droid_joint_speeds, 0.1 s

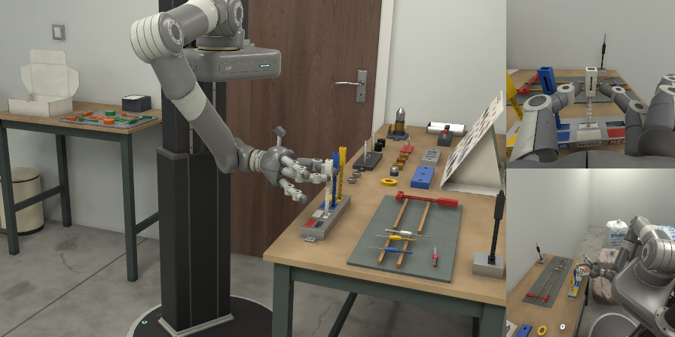R joints 55 92 18 125 -45 -93 79, 505 45 128, 88 47 -4, 47 -88 -1, 30, tips 0 -28 175, 30 122 160, 0 26 178, -30 122 158. Torso joints 972. Base. Camera 1550 -913 556, -79 55 -28, 57 82 2

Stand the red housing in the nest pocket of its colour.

[0.00, 0.00, 0.00, 0.00, 0.00, 0.00, 0.00, 0.80, 0.000, 0.000, 0.000, 0.000, 0.000, 0.000, 0.000, 0.000, 0.000, 0.000, 0.000, 0.000, 0.000, 0.000, 0.000, 0.00]
